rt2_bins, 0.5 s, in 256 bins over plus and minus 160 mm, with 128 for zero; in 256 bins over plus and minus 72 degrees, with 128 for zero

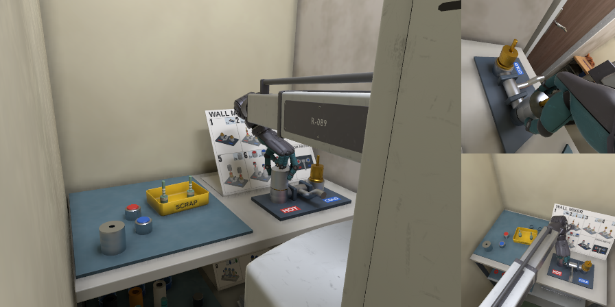R 640 -168 102, 1 -1 -100, -80 -60 0, 50, tips 16 14 122, 25 79 123, 7 80 123, -8 29 64, -17 32 56. Base. Camera -147 353 433, 88 -39 -28, -40 -92 2

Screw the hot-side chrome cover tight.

0 128 128 128 128 128 128 70 127 121 128 128 137 128 128 136 128 128 128 130 128 127 133 128 128 128
